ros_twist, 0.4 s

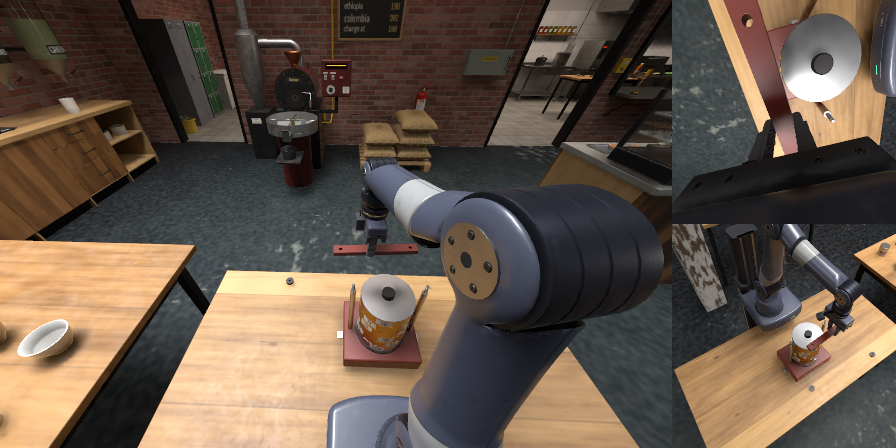R 463 76 364, 1 1 -100, -100 -6 -1, 27. Base. Camera 25 156 815, 77 2 -64, 3 -100 0

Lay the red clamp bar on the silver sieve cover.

twist: {linear: {x: -0.080, y: -0.077, z: -0.052}, angular: {x: 0.00, y: 0.00, z: -0.14}}
gripper: {position: 0.000}
cmd_vel: {linear: {x: 0.000, y: 0.000}, angular: {z: 0.000}}
